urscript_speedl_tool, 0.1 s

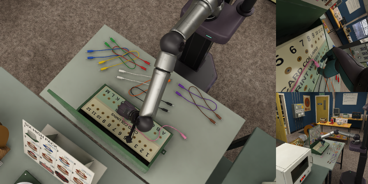R -67 1280 325, 9 96 26, -87 -6 49, 10, tips 14 29 124, 15 65 125, 7 44 74, -10 40 66, -22 39 60. Base. Camera 2192, -1 95 32, 100 1 0

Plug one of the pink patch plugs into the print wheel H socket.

speedl(in_tool([0.035, 0.000, 0.042, -0.29, -0.06, -0.38]), a=5)
rq_move(227)
set_thumb([0.000, 0.000, 0.000])
set_index([0.000, 0.000, 0.000])
set_middle([0.000, 0.000, 0.000])
set_ring([0.000, 0.000, 0.000])
set_little([0.000, 0.000, 0.000])
set_base([0.000, 0.000, 0.00])
